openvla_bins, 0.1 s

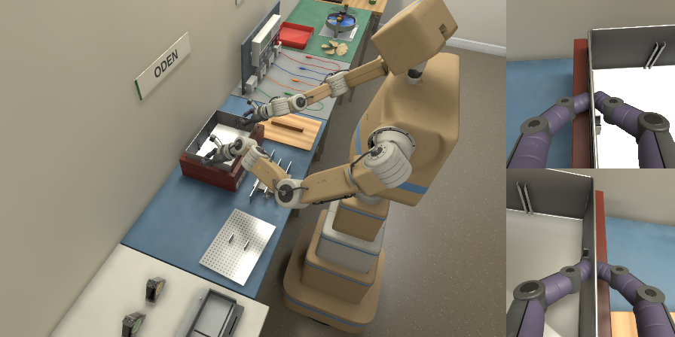R -49 -222 1528, -67 9 73, 40 -79 46, 0, tips 0 -5 144, 0 7 145. L -194 -36 1367, -71 18 68, 40 -69 60, 0, tips 0 8 146, 0 -4 145. Base. Camera 1150, 1 -65 -76

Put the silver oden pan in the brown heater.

128 128 129 128 128 128 0 128 128 128 128 128 128 128 129 130 128 128 128 0 128 128 128 128 128 128 128 128 128
